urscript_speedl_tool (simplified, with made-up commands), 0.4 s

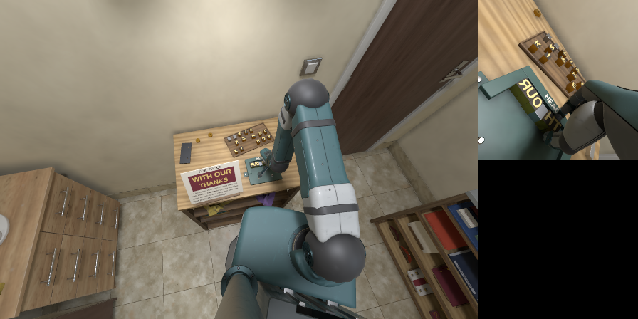R 143 918 447, 16 99 4, -32 2 95, 9, tips 15 30 124, 15 63 125, 6 45 63. Base. Head 14 63. Camera 950, 0 89 45, 100 0 0

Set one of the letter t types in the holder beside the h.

speedl(in_tool([0.004, 0.001, -0.001, 0.00, 0.01, 0.00]), a=5)
rq_move(255)
set_thumb([0.001, -0.008, 0.002])
set_index([0.000, 0.010, 0.003])
set_middle([0.000, 0.000, 0.000])
set_base([0.000, 0.000, 0.000])
set_head([0.00, 0.00])
